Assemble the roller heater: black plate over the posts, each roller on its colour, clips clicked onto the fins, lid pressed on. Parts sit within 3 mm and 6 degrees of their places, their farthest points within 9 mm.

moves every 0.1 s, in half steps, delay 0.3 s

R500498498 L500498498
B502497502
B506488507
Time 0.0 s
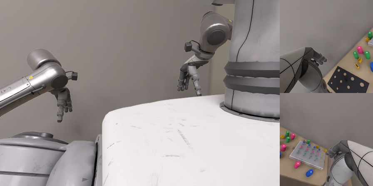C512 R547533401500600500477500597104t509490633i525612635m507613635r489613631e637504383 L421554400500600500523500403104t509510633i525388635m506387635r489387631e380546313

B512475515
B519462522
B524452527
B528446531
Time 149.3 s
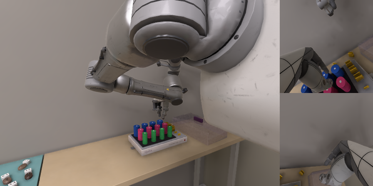C512 R546549487501600502521498598014t515529634i517571635m507547580r489543571e629489455 L526581458501600507547506412008t516466634i517432635m507453575r489456569e464516388

R487608531502516501500t500512497i502489497m500500498r500500497 L394492457497500497500m500500502e419474428
R494610521t500498501i500501501m499500501r500500501 L394492457497500497500m500500502e423472423
R498612510504504502500t498493502i498508502m500500502 L396492460500500496500m499500502e429474419
R499608502504502502500 L396490460500500496500m499500502e437470420
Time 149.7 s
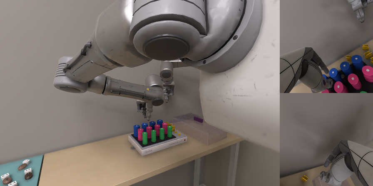C512 R543570497502600502536497593004t516536633i517565634m507547579r489544570e618500455 L504579450504600506547503412007t516466634i517432635m507453577r489457571e445513375

R499598497 L398492458497500497500m500500502e443470418
R501574498 L401492462497500497500e452470422
R501546498 L412494466499500497500e462474430
R501520498 L435494474499500497500e475478451
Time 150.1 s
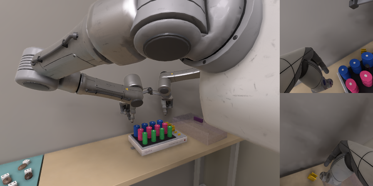C512 R542593500502600504539496592010t516532634i516569635m507547580r489544572e612513452 L483578441507600505547501412007t516466634i517432635m506453579r489457571e430507358

L460496482e486488471
L482496491e496494490
Le500498500
hold
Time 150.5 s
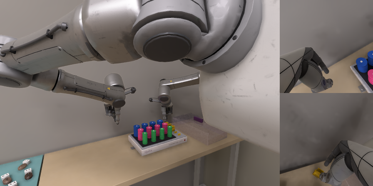C512 R542602500502600504539495592011t515531634i516570635m507547581r489544572e609519450 L466577435509600504547499412007t516466634i517432635m507453580r489457571e421501343

hold
hold
L503498499
R503496499 L504498500
R503496497 L506498500
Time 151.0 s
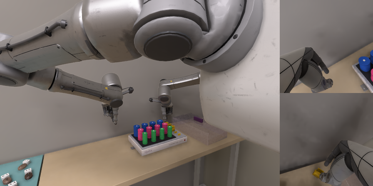C512 R542602500502600504539495592011t515531634i516570635m507547581r489544572e609519450 L465577435509600503547499412007t516466634i517432635m507453580r489457571e421500341

R503496497
hold
hold
hold
R501504498t500499500
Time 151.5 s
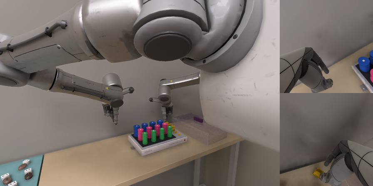C512 R542602500502600504539495592011t515531634i516570635m507547581r489544572e610519450 L465577435509600503547499412007t516466634i517432635m507453580r489457571e421500342

R502512501
R502524501
R502532501
R501528498
R503518499
